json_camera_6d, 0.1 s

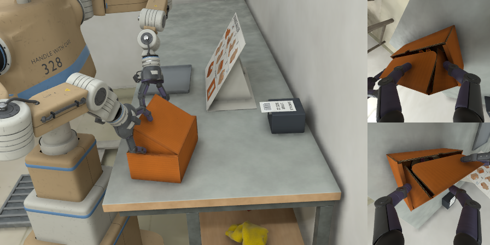R -110 36 1142, 39 36 85, 17 -93 31, 80, tips 0 -45 146, 0 52 147. L -92 -36 1290, 10 99 -6, 63 -1 77, 67, tips 0 39 146, 0 -45 146. Base. Camera 726, -8 -86 -49
{"right": {"position": [-0.110, 0.036, 1.142], "rotation": [-0.907, -0.024, 0.420, 0.170, -0.934, 0.313], "gripper": 0.080, "thumb": [0.000, -0.045, 0.146], "index": [0.000, 0.052, 0.147]}, "left": {"position": [-0.092, -0.036, 1.290], "rotation": [-0.768, 0.112, 0.630, 0.633, -0.015, 0.774], "gripper": 0.067, "thumb": [0.000, 0.039, 0.146], "index": [0.000, -0.045, 0.146]}, "base": [0.000, 0.000, 0.000]}

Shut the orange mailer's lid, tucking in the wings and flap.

{"right": {"position": [-0.112, 0.038, 1.151], "rotation": [-0.920, 0.053, 0.389, 0.132, -0.891, 0.434], "gripper": 0.080, "thumb": [0.000, -0.046, 0.146], "index": [0.000, 0.051, 0.147]}, "left": {"position": [-0.093, -0.026, 1.295], "rotation": [-0.711, 0.110, 0.695, 0.674, -0.175, 0.717], "gripper": 0.061, "thumb": [0.000, 0.040, 0.146], "index": [0.000, -0.033, 0.146]}, "base": [0.000, 0.000, 0.000]}
